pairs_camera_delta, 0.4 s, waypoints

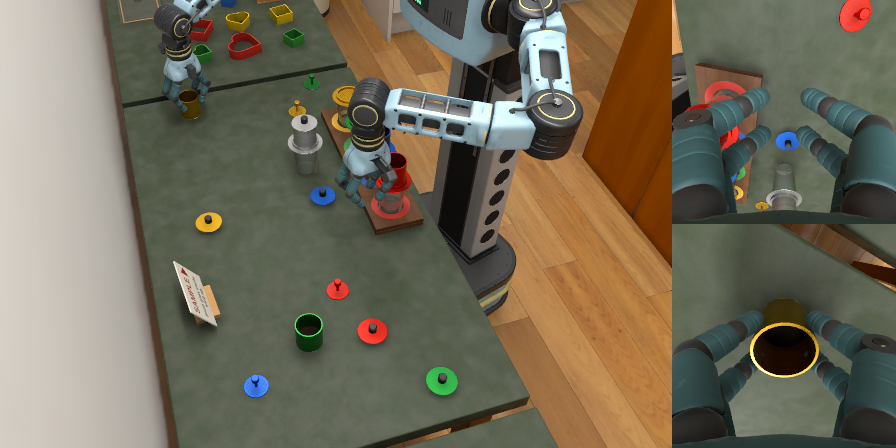R -372 -314 1739, 0 67 75, 73 -50 45, 32, tips 19 -23 130, 19 25 131, -19 26 131, -19 -25 131. L 58 -61 1350, 0 66 75, -88 35 -31, 23, tips 19 21 129, 19 -19 129, -19 -19 129, -19 19 129. Base. Camera 1128, 0 -67 -74

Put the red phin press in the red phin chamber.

R: position x=+20 y=-12 z=-18 grip=-15 thumb thumb_x=-1 thumb_y=+7 thumb_z=-2 index index_x=+0 index_y=-13 index_z=-4 middle middle_x=+0 middle_y=-14 middle_z=-4 ring ring_x=+0 ring_y=+13 ring_z=-4 | L: position x=-25 y=+51 z=-5 rotation rx=-0.6 ry=+1.2 rz=+1.8 grip=+4 thumb thumb_x=+0 thumb_y=+2 thumb_z=+2 index index_x=+0 index_y=-3 index_z=+2 middle middle_x=+0 middle_y=-3 middle_z=+2 ring ring_x=+0 ring_y=+4 ring_z=+2 | base forward=+0 left=+0 turn_left=+0.0
